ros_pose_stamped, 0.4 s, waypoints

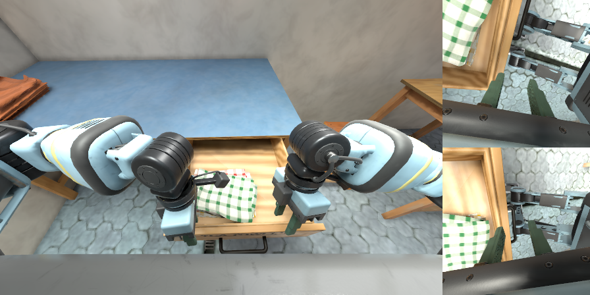R 291 -154 860, -38 5 -92, -91 -20 36, 40. L 272 68 860, -30 -9 -95, -95 -8 30, 40. Base. Head 0 52. Camera 208 0 1250, 62 0 -79, 0 -100 0
right_pose: {position: {x: 0.2914, y: -0.1544, z: 0.8597}, orientation: {x: 0.757, y: -0.624, z: -0.166, w: 0.103}}
right_gripper: {position: 0.0396}
left_pose: {position: {x: 0.2716, y: 0.0676, z: 0.8601}, orientation: {x: 0.731, y: -0.664, z: -0.081, w: 0.134}}
left_gripper: {position: 0.0400}
base: {forward: 0.0000, left: 0.0000, turn_left: 0.000}
head: {pan: -0.001, tilt: 0.902}

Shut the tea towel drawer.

right_pose: {position: {x: 0.2908, y: -0.1545, z: 0.8599}, orientation: {x: 0.757, y: -0.624, z: -0.166, w: 0.103}}
left_pose: {position: {x: 0.2710, y: 0.0675, z: 0.8603}, orientation: {x: 0.731, y: -0.664, z: -0.081, w: 0.134}}
base: {forward: -0.0157, left: -0.0086, turn_left: 0.003}
head: {pan: -0.003, tilt: 0.900}
